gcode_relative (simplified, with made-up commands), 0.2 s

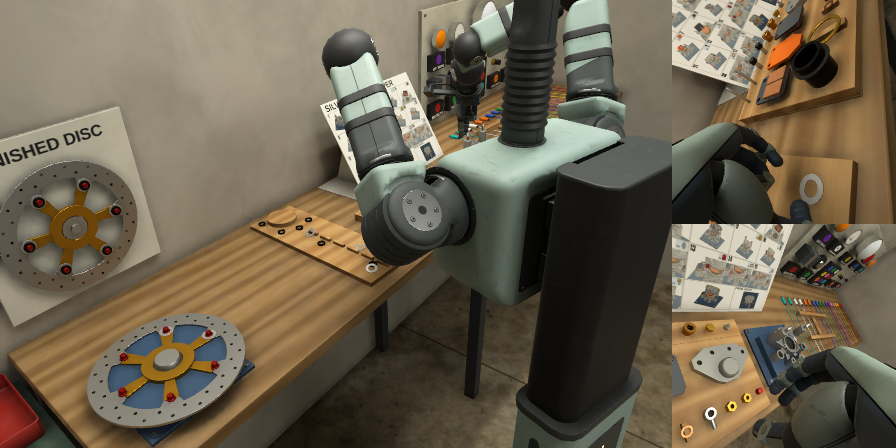R 454 -300 1071, 0 0 -100, 62 -79 0, 23, tips 13 21 104, 20 58 105, 5 57 105, -9 34 55. L 381 -3 889, -1 1 -100, -89 46 1, 24, tips 14 -14 90, 13 -64 92, 5 -37 62, -8 -34 55. Base. Camera -409 618 1511, 75 -45 -49, -55 -83 -8

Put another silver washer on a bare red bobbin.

T1 G91 G1 X0.0 Y0.0 Z0.0 A0.0 B0.0 C0.0 S23.3
T2 G91 G1 X0.0 Y0.9 Z-0.1 A0.0 B0.0 C0.0 S23.5
